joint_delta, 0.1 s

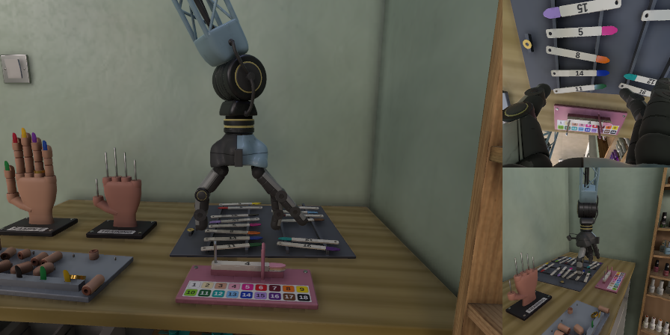R joints 36 45 -18 110 26 30 27, 450 -481 68, -1 0 -100, -16 -99 0, 128, tips 0 -78 177, 30 121 161, 0 74 179, -30 123 159. Torso joints 541. Base. Camera -134 -397 284, 97 -18 -18, -18 -98 0

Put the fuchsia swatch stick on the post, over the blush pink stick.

R474525504444492525514505t500499499i500505496m500503499r500501499 B500500500
